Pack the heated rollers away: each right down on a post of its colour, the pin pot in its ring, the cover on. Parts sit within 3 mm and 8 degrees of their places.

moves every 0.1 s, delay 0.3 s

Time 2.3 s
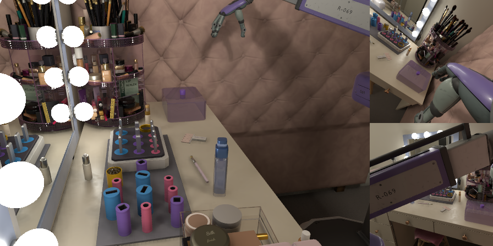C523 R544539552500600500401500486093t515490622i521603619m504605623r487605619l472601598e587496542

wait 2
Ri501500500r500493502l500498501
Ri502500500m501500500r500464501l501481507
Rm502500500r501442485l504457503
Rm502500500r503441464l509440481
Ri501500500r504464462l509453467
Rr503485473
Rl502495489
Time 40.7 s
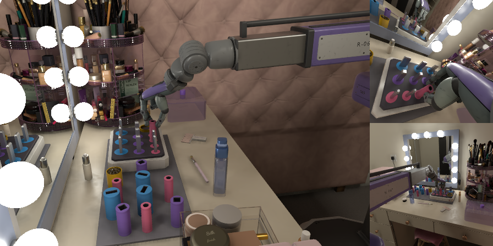C523 R478589450498600505410496542016t516533622i524565623m506562623r493528564l483531557e530538443

R500496500t500492500i500507500m500507500r499500503l499501504
R500489499500499500500r499502507l499500506
R500482495t499497500i500502500r499501507l500500510
R497478485500498500500i500499500l500500506
R494479473499496500500i500498500r500501503l500501504
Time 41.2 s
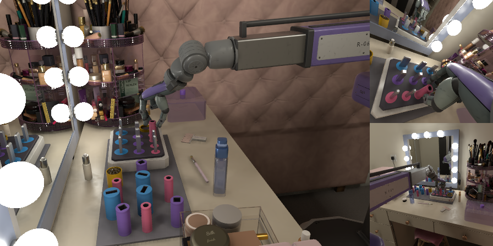C523 R477589450498600505410496542025t516528622i524570623m506567623r492528566l483531558e530538443

R491488461499495500500m501500500r500501503l500501502
R489498452499494499500r500501503l500501502
R487507447499493499500r500501503l500501502
R487512447498493499500l500500504
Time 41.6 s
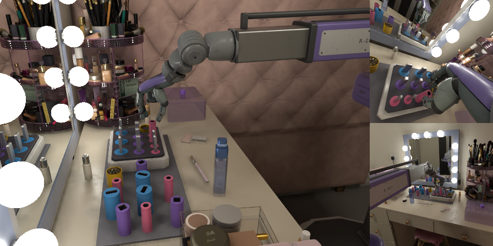C523 R476582444498600504408496540030t515525622i524571623m506570623r492530574l482531566e529532439

R488514448498493500500
R488514449498494500500l500500501
R488514450498494500500l500500501
R488513450498493499500
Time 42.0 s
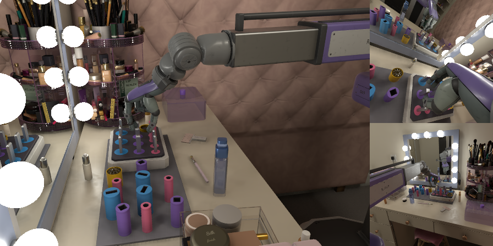C523 R471583425499600503405498532030t515525622i524571623m507570623r492531577l482532569e524533424

R489512453499493499500
R490511458499494500500
R493509467499496500500
R495505478499497500500
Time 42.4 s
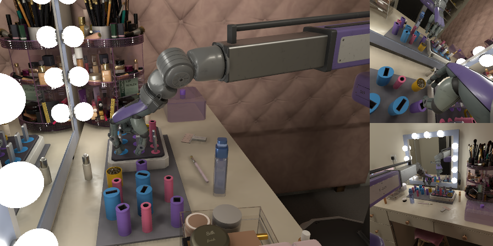C523 R466589405499600501403499524030t515525622i524571623m507570623r492531578l482532571e518538410

R498502489
hold
R501499501499500500500
hold
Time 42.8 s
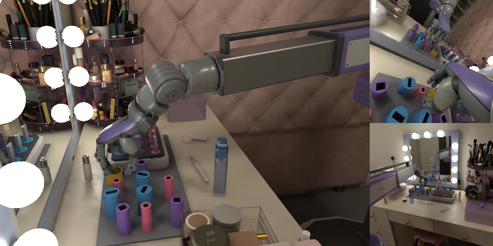C523 R462594390500600501401500517030t515525622i524571623m507570623r492531578l481532571e514541398

hold
R500506501t500504500i500498500m500497500
R500513501t500505500i500496500m500495500
R500515502t500505500i500496500m500495500
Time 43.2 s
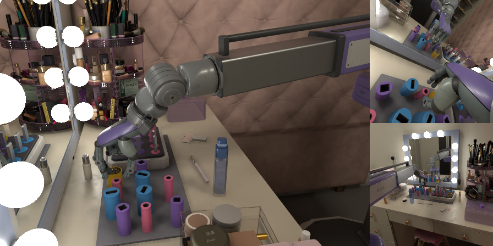C523 R462594390500600500401500517030t515525622i524571623m507570623r492531578l481532571e514541399

R501510502t500504500i500496500m500495500
R501504501t500504500i500496500m500495500
Rt500504500i500496500m500495500
Rt500499500i500496500m499500500
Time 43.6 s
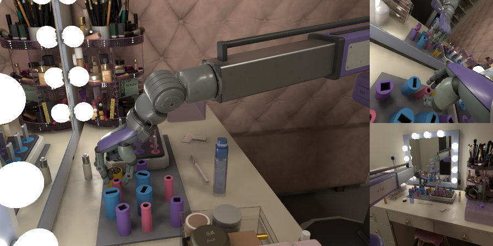C523 R462598390500600500401500517022t515529622i524567623m507566623r492531578l481532571e513545399

Rt500499500i500495500
Rt501508497i499498499m500496498r500500499l501500499
Rt502516495i499497499m500492497r500499496l502499496
R501497502t501512497i499499500m500495499
